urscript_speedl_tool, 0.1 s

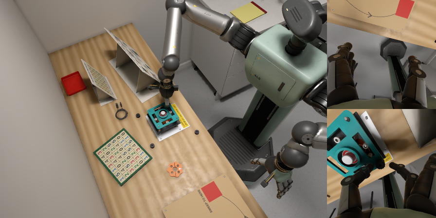R -20 1096 714, 0 100 5, 0 -5 100, 36, tips 0 -28 145, 23 103 129, 0 26 146, -23 103 129. L 367 945 256, 0 100 0, -60 0 80, 126, tips 0 76 145, 23 -74 147, 0 -74 147, -23 -74 147. Base. Camera 1222, -3 86 51, 100 4 0

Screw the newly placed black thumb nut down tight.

speedl(in_tool([0.006, 0.006, 0.006, 0.03, 0.11, -2.22]), a=5) # right
rq_move(181) # right
set_thumb([0.000, 0.000, 0.000]) # right
set_index([0.000, 0.000, 0.000]) # right
set_middle([0.000, 0.000, 0.000]) # right
set_ring([0.000, 0.000, 0.000]) # right
speedl(in_tool([0.000, 0.000, 0.000, 0.00, 0.00, 0.00]), a=5) # left
rq_move(0) # left
set_thumb([0.000, 0.000, 0.000]) # left
set_index([0.000, 0.000, 0.000]) # left
set_middle([0.000, 0.000, 0.000]) # left
set_ring([0.000, 0.000, 0.000]) # left
set_base([0.000, 0.000, 0.00])
